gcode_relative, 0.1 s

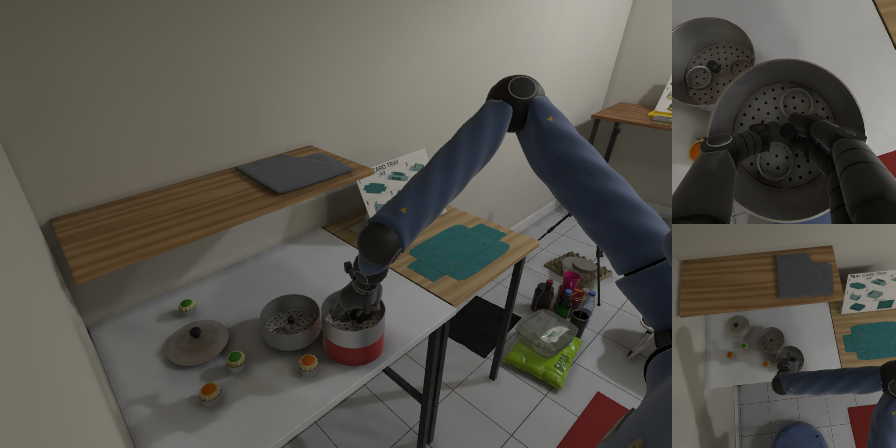R 743 -78 108, 40 -20 -90, -43 -90 1, 8, tips 0 -14 175, 15 15 177, -15 17 178. Base. Camera 198 529 851, 61 -62 -49, -73 -68 -3

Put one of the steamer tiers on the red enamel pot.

G91 G1 X0.0 Y0.0 Z0.0 A0.0 B0.0 C0.0 S11.5
M100 (thumb) 0.0 -1.4 0.1
M100 (index) 0.0 2.2 0.2
M100 (middle) 0.0 2.2 0.0
